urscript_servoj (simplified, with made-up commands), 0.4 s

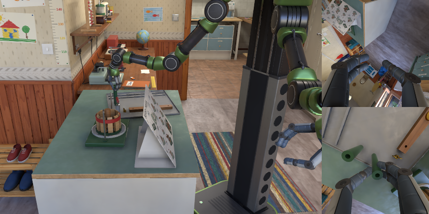R joints 48 32 66 -14 -65 -154, 489 -693 138, -2 7 -100, -32 95 7, 9, tips 0 -13 144, 12 12 146, -12 14 146. L joints 53 50 70 25 -102 -133, 575 636 395, 38 -66 -64, 30 75 -59, 30, tips 0 24 145, 12 -23 147, -12 -23 147. Torso joints 714. Base. Camera 1191 1013 790, -49 -78 -39, -85 52 2
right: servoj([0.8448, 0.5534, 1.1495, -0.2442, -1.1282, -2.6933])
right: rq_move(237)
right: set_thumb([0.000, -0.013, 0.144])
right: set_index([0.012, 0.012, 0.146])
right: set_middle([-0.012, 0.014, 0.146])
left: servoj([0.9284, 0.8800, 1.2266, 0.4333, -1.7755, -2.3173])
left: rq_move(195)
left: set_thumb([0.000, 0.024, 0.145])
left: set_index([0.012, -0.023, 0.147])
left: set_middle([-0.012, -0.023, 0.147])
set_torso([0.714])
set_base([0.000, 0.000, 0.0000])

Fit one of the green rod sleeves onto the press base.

right: servoj([0.8165, 0.5572, 1.3637, -0.2122, -1.3323, -2.7751])
right: rq_move(255)
right: set_thumb([0.000, 0.011, 0.131])
right: set_index([0.012, -0.009, 0.136])
right: set_middle([-0.012, -0.007, 0.136])
left: servoj([0.9287, 0.8804, 1.2250, 0.4335, -1.7746, -2.3178])
left: set_index([0.012, -0.023, 0.146])
left: set_middle([-0.012, -0.022, 0.146])
set_base([0.000, 0.000, 0.0005])
